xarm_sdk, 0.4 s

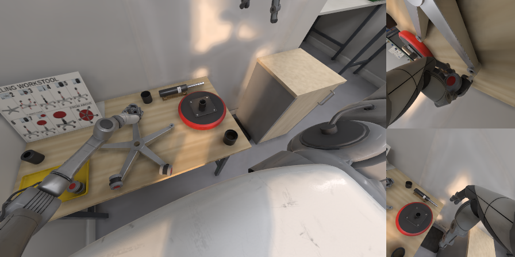R 507 -417 1249, 0 0 -100, 100 0 0, 104, tips 9 -10 133, 26 112 135, 7 113 135, -11 43 72. L 754 56 782, 96 -22 -16, 27 82 51, 24, tips 16 -31 132, 36 -77 135, 6 -66 133, -11 -46 60. Base. Head -25 57. Camera 119 -31 1413, 49 -23 -84, -42 -91 0
right.set_servo_cartesian([506.9, -416.7, 1249.3, -179.9, -0.1, 90.0])
right.set_gripper_position(850)
right.move_thumb(8.7, -10.1, 133.0)
right.move_index(25.8, 112.2, 135.0)
right.move_middle(6.5, 112.7, 135.3)
right.move_ring(-11.2, 43.2, 71.7)
left.set_servo_cartesian([754.0, 56.2, 782.2, 107.1, 57.8, 91.5])
left.set_gripper_position(200)
left.move_thumb(15.5, -31.1, 132.4)
left.move_index(35.9, -77.2, 135.2)
left.move_middle(5.9, -66.2, 133.4)
left.move_ring(-11.0, -46.5, 59.8)
base.move(0.0, 0.0, 0.0)
head.move(-24.7, 57.2)

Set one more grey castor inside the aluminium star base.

right.set_servo_cartesian([506.4, -416.8, 1249.3, -179.8, -0.1, 90.0])
right.move_thumb(8.8, -9.9, 133.1)
right.move_index(25.9, 112.2, 134.9)
right.move_ring(-11.9, 42.8, 71.6)
left.set_servo_cartesian([753.8, 57.0, 769.2, 105.5, 58.1, 90.6])
left.set_gripper_position(81)
left.move_thumb(19.5, -75.8, 109.4)
left.move_index(20.9, -40.2, 120.2)
left.move_middle(5.8, -49.0, 123.7)
left.move_ring(-10.9, -45.6, 60.4)
base.move(0.0, 0.1, 0.0)
